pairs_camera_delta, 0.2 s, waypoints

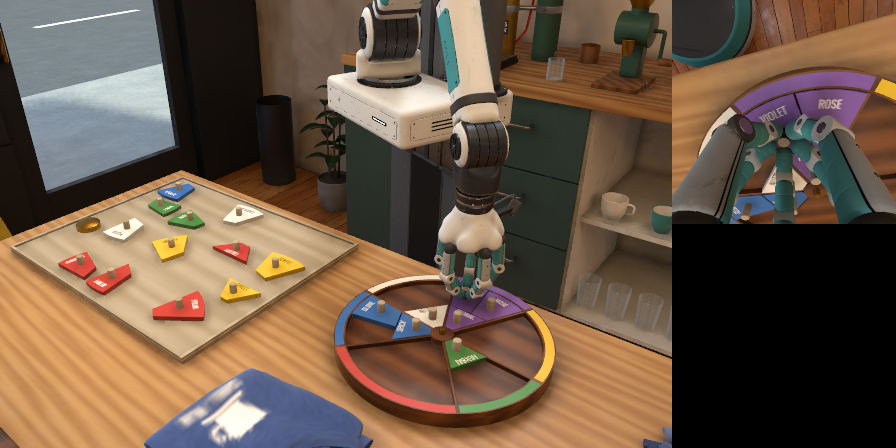R 217 104 1039, 2 88 47, -32 45 -83, 16, tips 0 -16 146, 15 -5 146, 9 13 146, -9 13 146, -16 -5 146. Base. Camera 637, -3 -88 -47

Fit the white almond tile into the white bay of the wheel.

position x=-4 y=-16 z=-5 rotation rx=+0.1 ry=+0.0 rz=+0.0 grip=+1 thumb thumb_x=+0 thumb_y=-1 thumb_z=+0 index index_x=+0 index_y=+0 index_z=+0 middle middle_x=+1 middle_y=+1 middle_z=+0 ring ring_x=-1 ring_y=+1 ring_z=+0 little little_x=+0 little_y=+0 little_z=+0
